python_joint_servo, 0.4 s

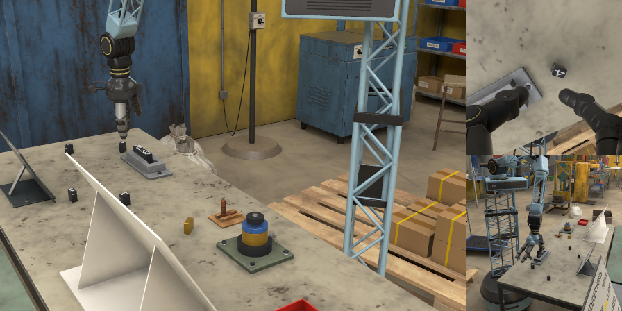R joints -34 73 -26 94 58 27 43, 697 151 92, 1 -4 -100, 30 -95 4, 39, tips 0 -32 175, 30 115 165, 0 30 178, -30 124 157. Torso joints 867. Camera -113 1720 651, 25 -90 -35, -96 -27 0
arm.servo_j([-0.597, 1.277, -0.457, 1.647, 1.017, 0.472, 0.750])
arm.gripper.move(0.039)
arm.move_thumb(0.000, -0.032, 0.175)
arm.move_index(0.030, 0.115, 0.165)
arm.move_middle(0.000, 0.030, 0.178)
arm.move_ring(-0.030, 0.124, 0.157)
torso.move(0.867)

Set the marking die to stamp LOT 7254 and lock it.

arm.servo_j([-0.605, 1.361, -0.527, 1.558, 1.062, 0.542, 1.038])
arm.move_thumb(0.000, -0.033, 0.175)
arm.move_index(0.030, 0.123, 0.159)
arm.move_ring(-0.030, 0.124, 0.158)
